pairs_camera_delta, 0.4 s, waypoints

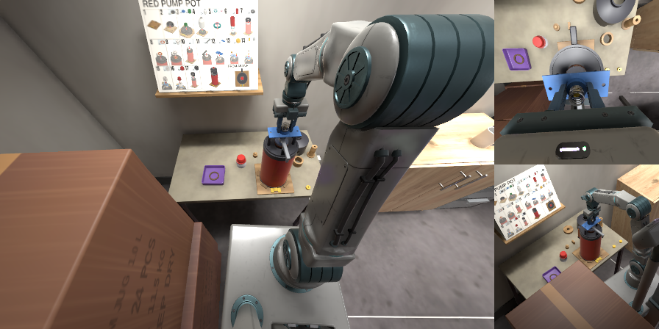R 149 -141 649, 0 59 81, 100 -5 4, 38. Base. Head 2 54. Camera 1512, 0 -58 -81

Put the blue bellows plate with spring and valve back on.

position x=+0 y=+3 z=+6 rotation rx=+0.0 ry=-0.3 rz=-0.4 grip=-6 | base forward=+0 left=+0 turn_left=+0.0
